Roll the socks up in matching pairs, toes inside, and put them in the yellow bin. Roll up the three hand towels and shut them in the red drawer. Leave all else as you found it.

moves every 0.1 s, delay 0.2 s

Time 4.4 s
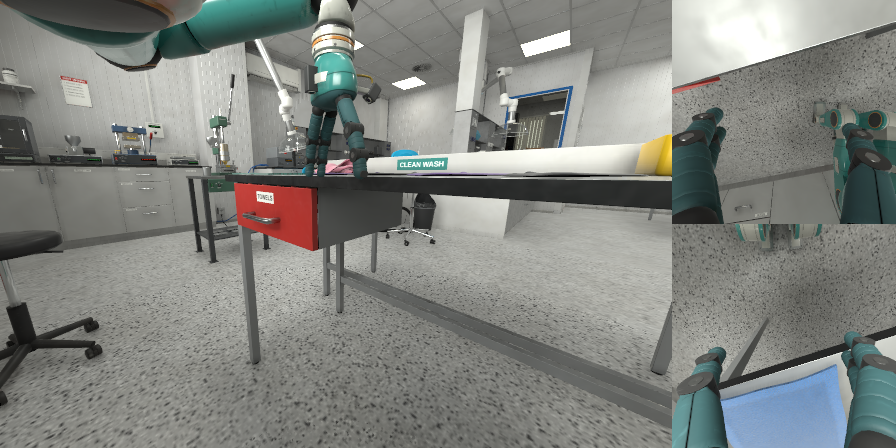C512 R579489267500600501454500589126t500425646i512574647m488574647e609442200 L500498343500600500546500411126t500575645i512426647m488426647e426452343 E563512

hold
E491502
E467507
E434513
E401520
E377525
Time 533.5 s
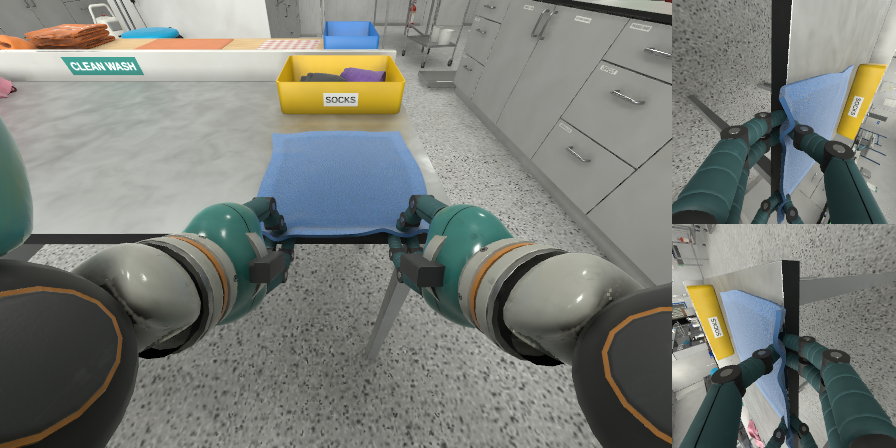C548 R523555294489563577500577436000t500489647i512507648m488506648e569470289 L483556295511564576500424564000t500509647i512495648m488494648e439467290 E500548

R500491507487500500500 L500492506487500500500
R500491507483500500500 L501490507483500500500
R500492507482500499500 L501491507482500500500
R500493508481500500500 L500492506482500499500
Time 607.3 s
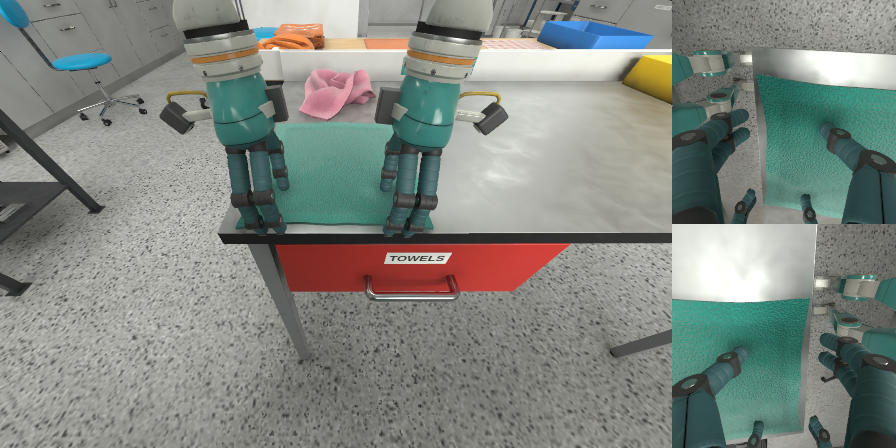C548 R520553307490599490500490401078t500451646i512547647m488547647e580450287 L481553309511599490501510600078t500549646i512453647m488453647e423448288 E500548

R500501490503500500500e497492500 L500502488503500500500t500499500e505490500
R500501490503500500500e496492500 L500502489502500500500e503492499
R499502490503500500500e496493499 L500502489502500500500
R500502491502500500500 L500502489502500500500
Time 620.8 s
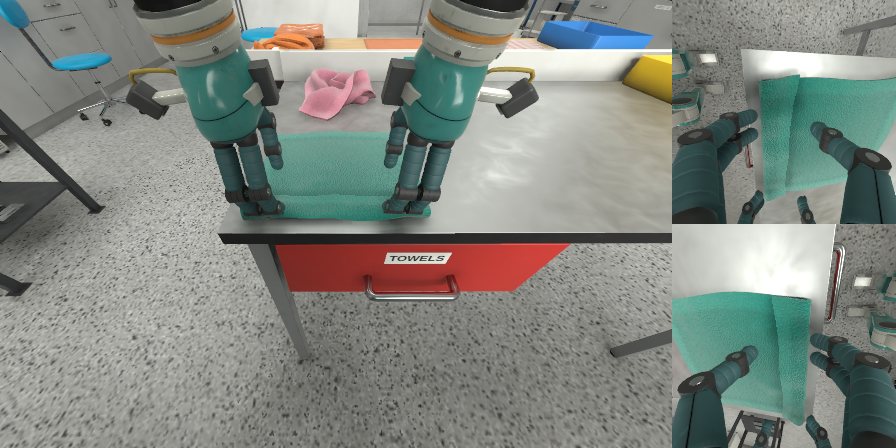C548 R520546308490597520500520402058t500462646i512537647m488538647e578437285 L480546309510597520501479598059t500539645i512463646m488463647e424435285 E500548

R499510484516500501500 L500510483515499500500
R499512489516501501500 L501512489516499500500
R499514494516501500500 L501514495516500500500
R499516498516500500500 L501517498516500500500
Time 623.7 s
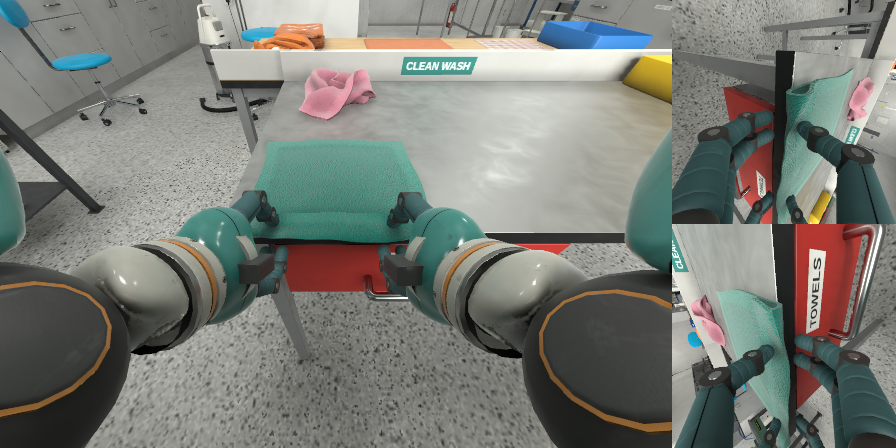C548 R520557295490565576500576435020t500481646i512519647m488517647e568472289 L480558296511564576500424565024t500523646i512481646m488482647e433471290 E500548

R500497500t500507499i500495500m500494500 L500497500t500494500i500505500m500506500
R500497500i500495500m500494500 L500496500t500494500i500505500m500506500
R500497500t500506500i500495500m500494500 L500497499t500494500i500505500m500506500
R500497500t500506499i500494499m500493499 L500497500t500494499i500505500m500506499
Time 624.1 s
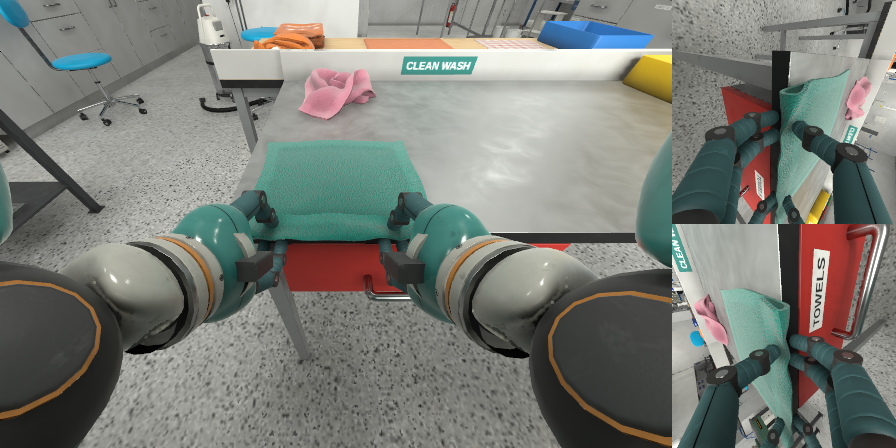C548 R520556295490564576500577436007t500488646i512514647m488511647e567471289 L480556296511564576500423564012t500517646i512487647m488489647e433470290 E500548

R500497500t500502499i500494499m500493499 L500497501t500493499i500505500m500506499
Ri500493499m500492498 Lt500493499i500505500m500507499
Rm500496498 L500499500t500498499i500506500
Ri500493499 Li500506500m500503499
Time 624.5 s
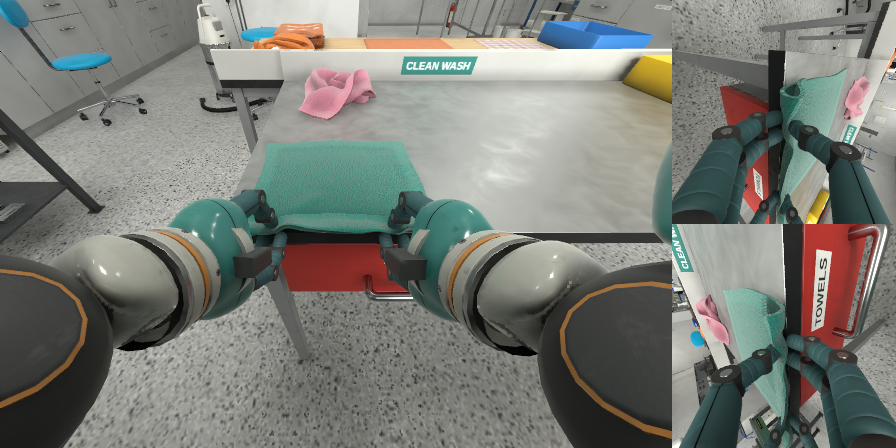C548 R520555295490564576500576436003t500489647i512510647m488508648e567470290 L480555296511564576500423564004t500513646i512491647m488493647e433469290 E500548

Ri500493499 Li500507499
Ri500493499m500498499 Lt500491497i500503498m500506497
Rt500506497i500496498m500496498 Lt500489496i500504497m500508497
Rt500510496i500494497m500493497 Li500504497
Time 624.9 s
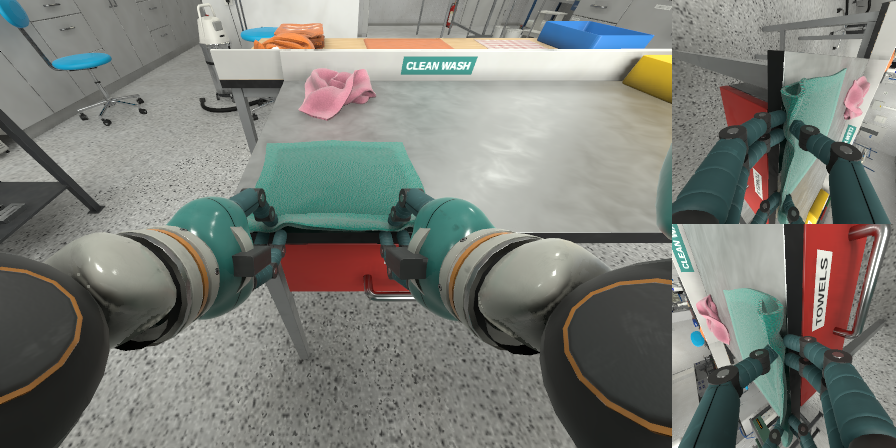C548 R520555295490564576500577436003t500486647i512507648m488507647e567470290 L480555296511564576500423564003t500515647i512495648m488494648e432469290 E500548

Rt500513495i500493496m500491497 Lt500489496i500505497
Ri500492496 Lt500488496i500506497m500509496
R500499500m500492497 Lt500488495i500507497
hold
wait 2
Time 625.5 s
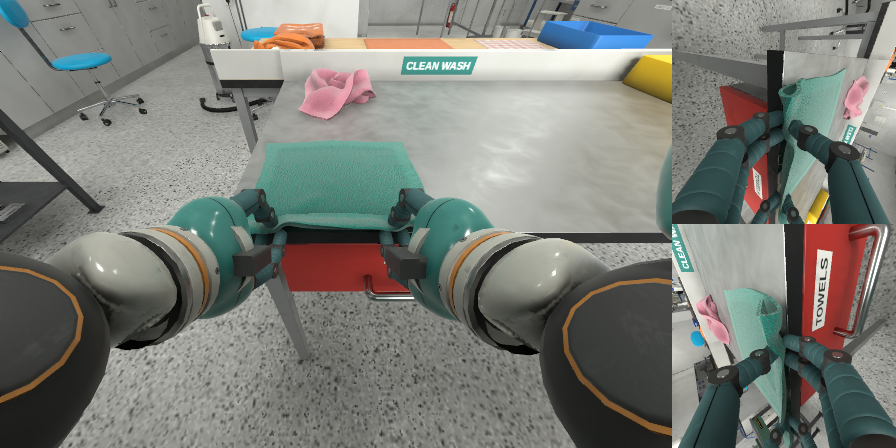C548 R520555295490564576500577436002t500487647i512507647m488506647e567470290 L481555296511564576500423564002t500513647i512494647m488494648e432469290 E500548

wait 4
L500500500499500500500
R500498502496500500500 L500497502496500500500
R500495504492500500500 L500494503492500500500
R500491506487500500500 L500492505487500500500
R500491506483500500500 L500491506484500501500
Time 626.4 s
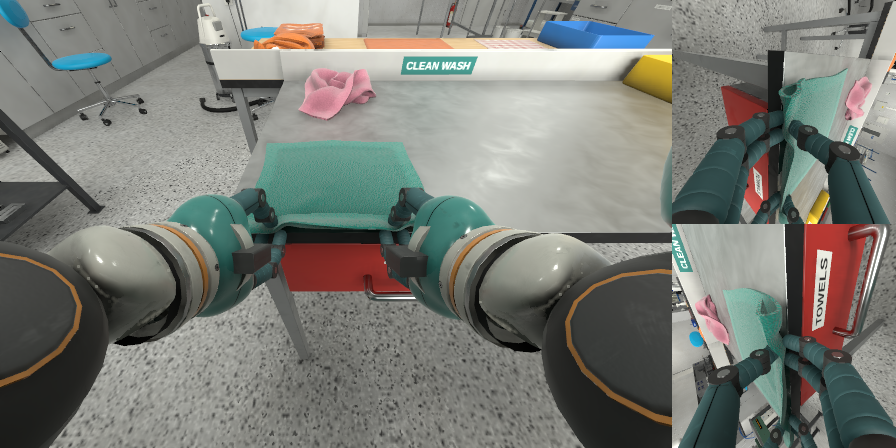C548 R520554295490565576500576435002t500487647i512507647m488506647e568468290 L480555296511565575500424565001t500513647i512494647m488494648e432467290 E500548

R500492507482500500500 L500491506482500500500
R500494507482500500500 L500493505481500500500e489463494
R500494506482500500500 L500494506482500500500e493466494
R501495505481499500500 L500495506482501500500e497469494
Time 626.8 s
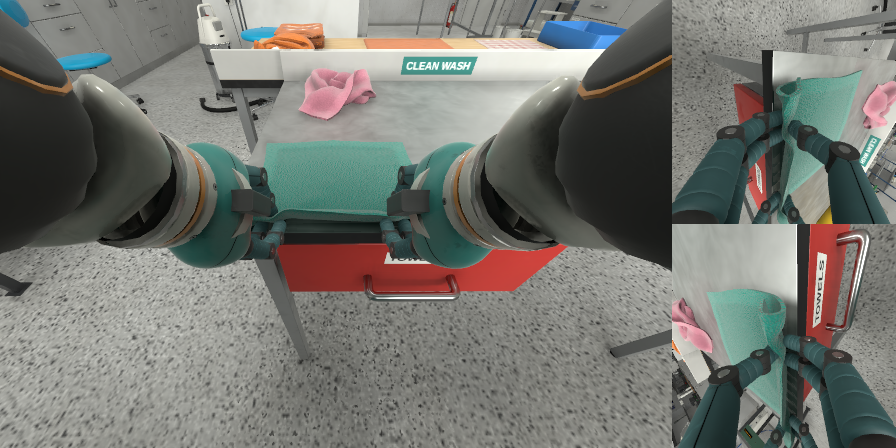C548 R520551297490581558500558419002t500488647i512507648m488506648e575455289 L480551299510581558500441581001t500512646i512494647m488494648e425453289 E500548

R501497505481499500500e499471495 L500496505481500500500t500489496
R501496506481500500500e493472495 L500496505481500500500
R501497506481500499500e491477496 L500497506482500500500e503483496
R500498506481501500500t500510496 L500498507482499500500e498495498
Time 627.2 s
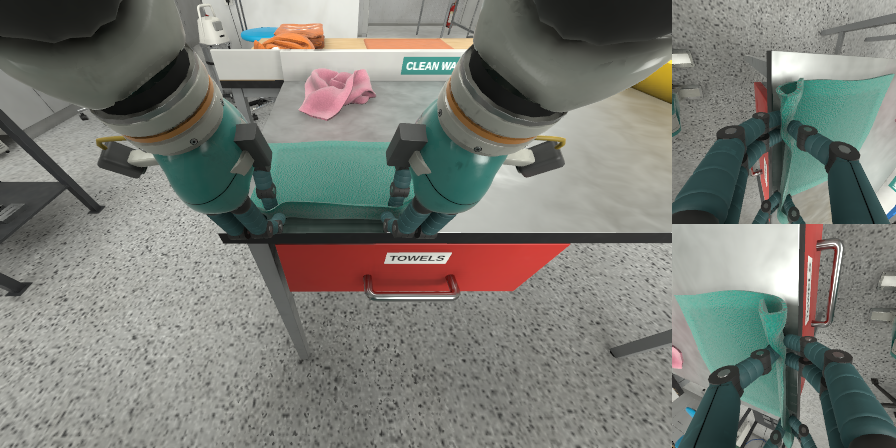C548 R520549299490593534500534406002t500488646i512508648m488507648e578442286 L480549300510594534501466594001t500512646i512494647m488493648e424440287 E500548

R500499505482501500500 L500498507482499499500
R500498506482501500500 L500498507482499499500
R501499505481501500500 L500499506482499500500
R501500505480501501500 L500500506481499500500
